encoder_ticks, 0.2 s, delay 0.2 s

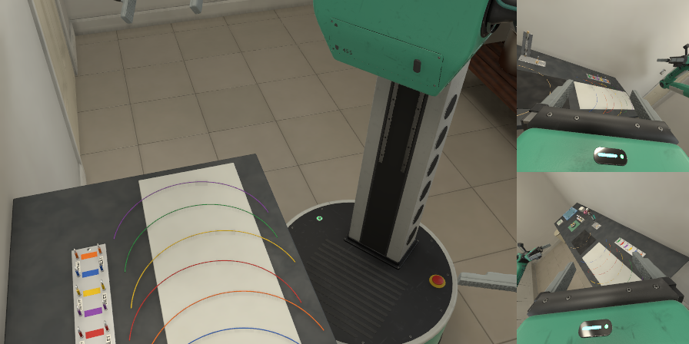R joints 53 62 -17 142 -107 80 54, 477 -226 1238, 74 45 -50, 36 -89 -26, 110. L joints 19 60 -11 96 -41 56 -52, 609 355 1079, 43 -90 -7, -83 -42 36, 110. Torso joints 656. Camera 1003 358 1621, -58 -44 -68, -60 80 0
2653,2749,1858,3667,834,2954,2659,110,2267,2725,1920,3136,1577,2684,1460,110,656

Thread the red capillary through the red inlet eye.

2654,2749,1858,3666,835,2954,2658,110,2283,2736,1882,3172,1537,2625,1512,99,656
